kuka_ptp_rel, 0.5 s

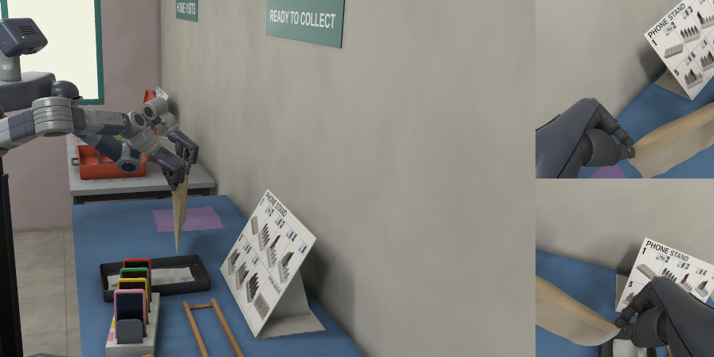R joints 14 109 -103 89 75 -56 79, 541 51 263, -1 18 -98, 99 15 2, 0, tips 5 46 122, 18 47 124, 6 45 65, -10 42 58, -22 41 53. L joints 47 55 -47 108 41 -100 37, 515 234 265, 4 -17 -98, -99 -14 -2, 0, tips 13 -38 126, 17 -51 125, 6 -45 64, -10 -43 57, -22 -41 51. Torso joints 606. Base. Camera 1176 -1644 820, -19 94 -28, 98 21 4

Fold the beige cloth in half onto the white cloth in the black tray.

L: GRIP(0.1)
